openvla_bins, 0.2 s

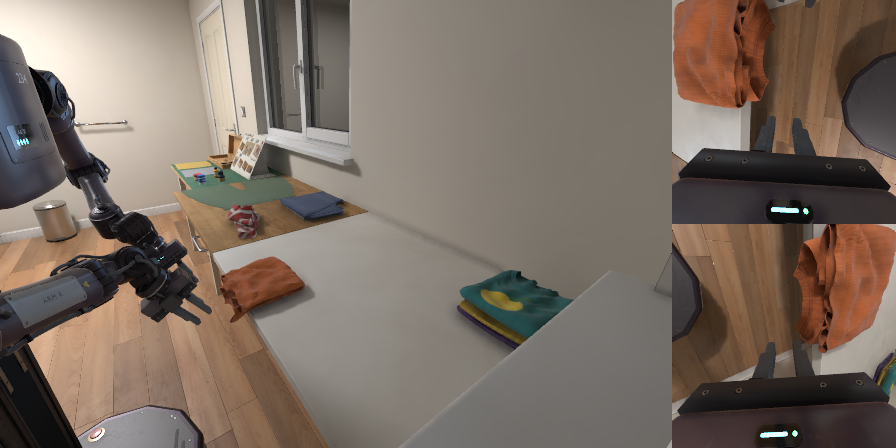R -328 220 735, 49 65 58, 69 -70 20, 24. L -417 168 860, 51 76 41, -73 63 -27, 24. Base. Camera 1305, -1 -92 -39

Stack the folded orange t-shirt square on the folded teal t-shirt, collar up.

127 127 132 130 143 115 148 128 129 129 135 140 113 148 128 128 128
